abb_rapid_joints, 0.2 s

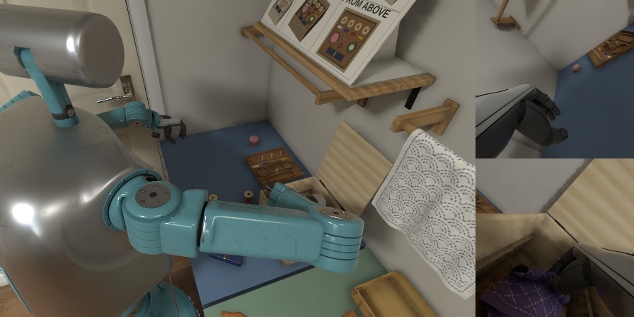R joints 92 58 -121 108 18 -66 115, 530 -372 50, 18 -10 -98, 84 -51 20, 0, tips 17 46 122, 23 57 126, 5 53 124. L joints 27 45 -34 126 16 -74 47, 493 221 105, 18 -2 -98, -98 6 -18, 28, tips 15 -25 124, 21 -68 125, 4 -68 125. Torso joints 278. Base. Camera -71 -524 807, 59 46 -67, 62 -78 2
T_ROB_R: MoveAbsJ [91.9,58.5,-121.1,107.9,18.0,-66.3,114.8], vmax, fine, tool0;
T_ROB_R: g_MoveTo 0.0;
T_ROB_R: Set_thumb [17.2,45.9,122.4];
T_ROB_R: Set_index [22.7,56.9,125.5];
T_ROB_R: Set_middle [4.9,52.6,123.6];
T_ROB_L: MoveAbsJ [27.2,44.6,-34.3,126.1,15.8,-74.5,47.0], vmax, fine, tool0;
T_ROB_L: g_MoveTo 27.6;
T_ROB_L: Set_thumb [14.9,-25.5,124.4];
T_ROB_L: Set_index [20.8,-68.0,125.2];
T_ROB_L: Set_middle [4.3,-68.1,125.4];
Set_torso [277.9];
Set_base [0.0,0.0,0.0];

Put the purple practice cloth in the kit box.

T_ROB_R: MoveAbsJ [91.7,58.4,-121.0,107.6,18.0,-66.2,114.9], vmax, fine, tool0;
T_ROB_R: Set_thumb [20.4,76.5,104.5];
T_ROB_R: Set_index [19.4,32.9,113.8];
T_ROB_R: Set_middle [4.7,44.5,119.3];
T_ROB_L: g_MoveTo 27.5;
T_ROB_L: Set_thumb [15.0,-25.2,124.4];
T_ROB_L: Set_index [20.8,-68.1,125.1];
T_ROB_L: Set_middle [4.3,-68.0,125.4];
Set_base [-0.1,0.0,0.0];
